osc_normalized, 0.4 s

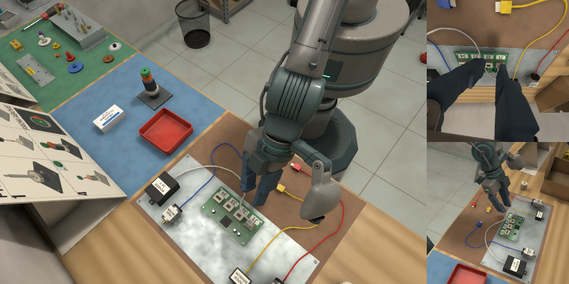R 722 121 84, 39 4 -92, 27 95 15, 24. Camera 919 219 650, -37 -39 -84, -62 78 -9

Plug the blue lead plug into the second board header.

[-0.111, -0.123, 0.058, 0.231, 0.202, -0.328, 0.46]
